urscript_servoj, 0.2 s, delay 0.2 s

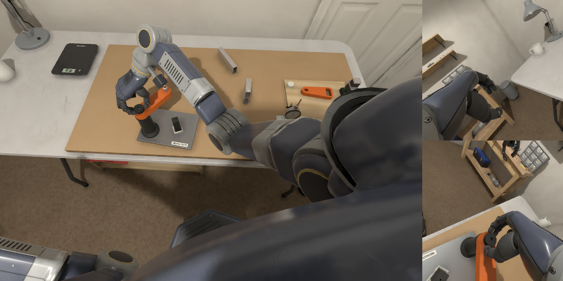R joints -8 48 -7 58 40 -93 -68, 555 3 164, 1 0 -100, 4 100 0, 30, tips 15 24 124, 23 69 125, 6 70 125, -10 40 66, -21 39 59. L joints -3 11 46 112 5 -53 -13, 471 485 232, 42 29 -86, -70 -50 -51, 40, tips 15 -19 125, 24 -74 125, 6 -74 126, -10 -40 66, -21 -39 59. Torso joints 620. Base. Head -27 63. Camera 90 -29 708, 40 -21 -89, -46 -89 0
servoj([-0.1451, 0.8316, -0.1138, 1.0204, 0.7030, -1.6180, -1.1845]) # right
rq_move(174) # right
set_thumb([0.015, 0.024, 0.124]) # right
set_index([0.023, 0.069, 0.125]) # right
set_middle([0.006, 0.070, 0.125]) # right
set_ring([-0.010, 0.040, 0.066]) # right
set_little([-0.021, 0.039, 0.059]) # right
servoj([-0.0441, 0.1931, 0.7976, 1.9464, 0.0867, -0.9189, -0.2289]) # left
rq_move(148) # left
set_thumb([0.015, -0.019, 0.125]) # left
set_index([0.024, -0.074, 0.125]) # left
set_middle([0.006, -0.074, 0.126]) # left
set_ring([-0.010, -0.040, 0.066]) # left
set_little([-0.021, -0.039, 0.059]) # left
set_torso([0.620])
set_base([0.000, 0.000, 0.0000])
set_head([-0.4748, 1.0992])

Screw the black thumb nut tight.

servoj([-0.2065, 0.6813, -0.0543, 1.2697, 0.4964, -1.4858, -0.7617]) # right
rq_move(226) # right
set_thumb([0.018, 0.051, 0.116]) # right
set_index([0.022, 0.057, 0.122]) # right
set_middle([0.005, 0.058, 0.121]) # right
set_ring([-0.010, 0.040, 0.063]) # right
set_little([-0.020, 0.039, 0.056]) # right
servoj([-0.0431, 0.1945, 0.7977, 1.9452, 0.0872, -0.9193, -0.2304]) # left
rq_move(147) # left
set_thumb([0.015, -0.020, 0.125]) # left
set_little([-0.022, -0.039, 0.059]) # left
set_base([0.000, 0.000, 0.0004])
